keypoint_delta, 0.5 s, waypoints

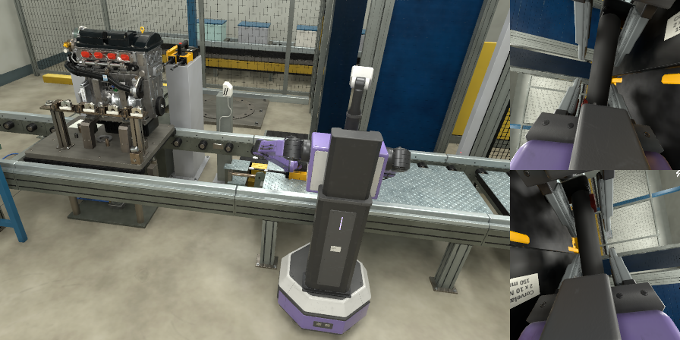R 461 1126 2085, -41 7 91, 1 -100 9, 50. L 395 1127 2098, 65 7 76, -1 100 -8, 50. Base. Camera 1247, 2 51 86, 100 -4 0

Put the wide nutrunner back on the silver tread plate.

R530471433499513494501515503 L452470445499514493501516503 B500500500
